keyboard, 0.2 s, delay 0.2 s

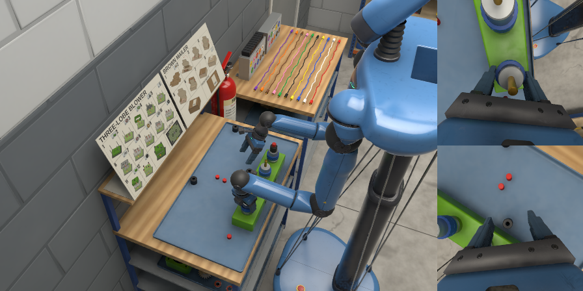R 107 1429 1331, -41 91 -13, -30 0 95, 72. L 100 1446 1059, 16 97 17, 72 0 -69, 58. Base. Camera 1557, -1 71 70, 100 2 0

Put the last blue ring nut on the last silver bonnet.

L> z12
